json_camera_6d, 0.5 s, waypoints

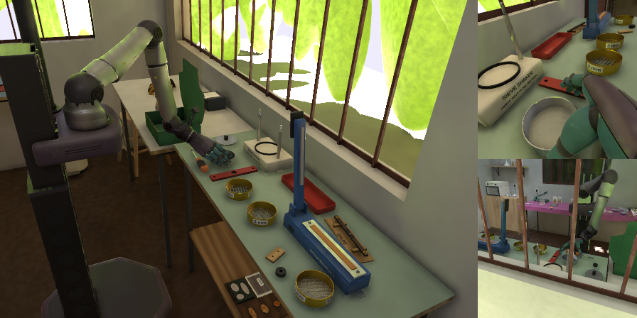R -74 -24 1561, 59 45 66, 58 33 -74, 96, tips 15 -20 118, 21 114 119, 4 114 121, -13 115 117, -29 112 97. Base. Camera 803, 3 -87 -50
{"arm": {"position": [-0.074, -0.024, 1.561], "rotation": [0.556, -0.828, 0.067, 0.581, 0.330, -0.744], "gripper": 0.096, "thumb": [0.015, -0.020, 0.118], "index": [0.021, 0.114, 0.119], "middle": [0.004, 0.114, 0.121], "ring": [-0.013, 0.115, 0.117], "little": [-0.029, 0.112, 0.097]}, "base": [0.000, 0.000, 0.000]}

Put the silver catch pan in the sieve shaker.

{"arm": {"position": [-0.063, -0.018, 1.573], "rotation": [0.555, -0.829, 0.065, 0.579, 0.330, -0.746], "gripper": 0.096, "thumb": [0.015, -0.020, 0.119], "index": [0.021, 0.113, 0.119], "middle": [0.004, 0.114, 0.120], "ring": [-0.013, 0.115, 0.117], "little": [-0.029, 0.112, 0.097]}, "base": [0.000, 0.000, 0.000]}
